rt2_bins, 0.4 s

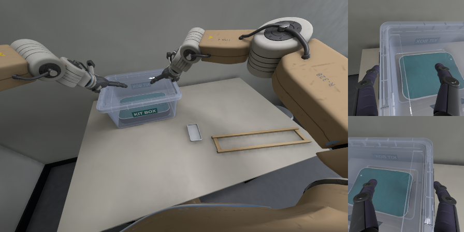R 669 -121 972, 66 19 -73, 14 -98 -13, 126, tips 0 -74 146, 0 70 148. L 667 162 972, 66 -19 -73, -13 -98 14, 124, tips 0 74 146, 0 -67 148. Base. Head -15 48. Camera 103 -20 1321, 64 -17 -74, -26 -97 0

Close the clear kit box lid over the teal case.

0 128 110 128 128 128 128 51 128 128 128 128 132 128 128 146 128 127 129 129 41 128 128 128 128 123 129 128 128 128 128 128
